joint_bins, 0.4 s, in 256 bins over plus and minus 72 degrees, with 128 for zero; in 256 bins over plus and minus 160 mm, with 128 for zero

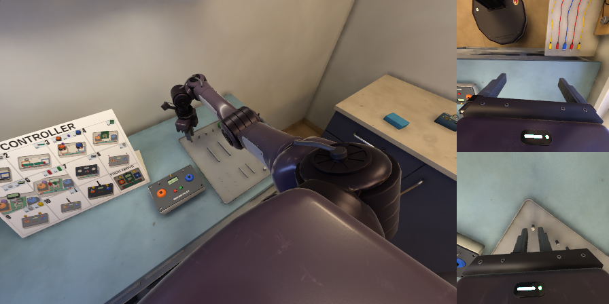R joints 58 20 -7 28 -79 -73 -146, 629 -343 47, 0 0 -100, 50 -87 0, 20. L joints 150 68 -139 137 -82 19 137, 338 279 232, 0 0 -100, 24 97 0, 110. Torso joints 764. Base. Head -46 52. Camera 109 -54 649, 43 -45 -79, -72 -70 0

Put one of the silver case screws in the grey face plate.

126 129 126 128 134 132 123 47 128 128 128 128 128 128 128 255 128 128 128 128 128 128
